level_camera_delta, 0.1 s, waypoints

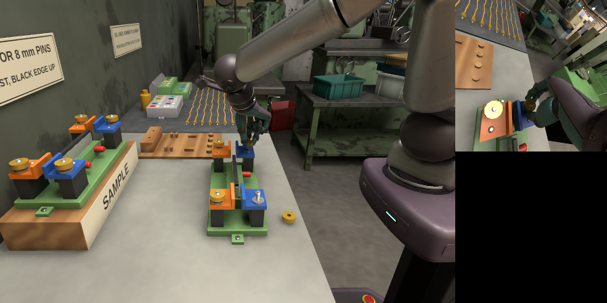R 58 318 708, 0 100 1, 55 -1 84, 19, tips 7 30 123, 24 63 125, 6 65 125, -10 42 56, -22 41 51. Base. Camera 408, 0 44 90, 100 -1 0

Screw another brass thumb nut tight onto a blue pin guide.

R501500499499524500484t518534485i497482493m499483493r500500500l500500500 B500500500
